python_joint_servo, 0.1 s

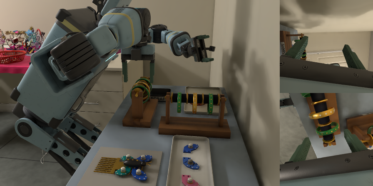R joints 156 62 -87 133 -61 101 165, 363 -251 159, 0 0 -100, 100 -1 0, 83. L joints 134 41 -102 102 -111 -21 103, 616 13 225, 36 -91 18, -24 9 97, 86. Torso joints 231. Base. Camera 530 -1179 431, -16 93 -33, 99 17 -2
right.servo_j([2.715, 1.083, -1.519, 2.317, -1.062, 1.758, 2.873])
right.gripper.move(0.083)
left.servo_j([2.342, 0.724, -1.786, 1.782, -1.936, -0.365, 1.803])
left.gripper.move(0.086)
torso.move(0.231)
base.move(0.000, 0.000, 0.000)

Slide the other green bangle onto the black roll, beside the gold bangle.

right.servo_j([2.645, 1.104, -1.547, 2.374, -1.146, 1.700, 2.886])
left.servo_j([2.342, 0.724, -1.786, 1.782, -1.936, -0.366, 1.803])
